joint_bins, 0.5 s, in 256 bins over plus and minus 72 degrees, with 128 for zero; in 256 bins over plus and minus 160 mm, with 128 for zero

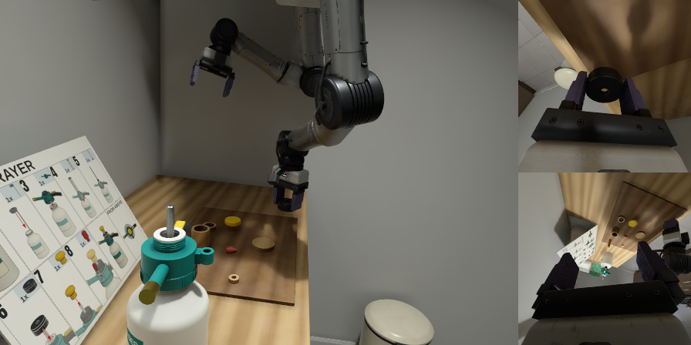R joints -22 14 -1 140 34 -100 -90, 262 -196 376, 16 39 -91, -92 -27 -28, 94. L joints -15 5 -72 77 -13 -68 -56, 10 -48 76, 0 0 -100, 73 -68 0, 53. Torso joints 707. Base. Camera 134 919 450, -3 -96 -29, -100 1 8

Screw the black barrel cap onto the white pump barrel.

128 128 128 128 128 128 128 255 118 152 147 170 135 115 144 110 128 128 128 128
